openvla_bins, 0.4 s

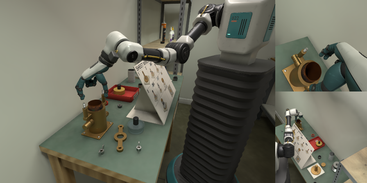R -174 14 606, -1 91 41, -99 6 -14, 76, tips 15 1 124, 23 92 126, 6 92 125, -10 40 66, -21 39 59. Base. Camera 434, 1 -91 -41

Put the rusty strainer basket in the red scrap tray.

129 136 132 128 128 128 201 128 128 128 128 128 128 128 128 128 128 128 128 128 128 128 128 128 128
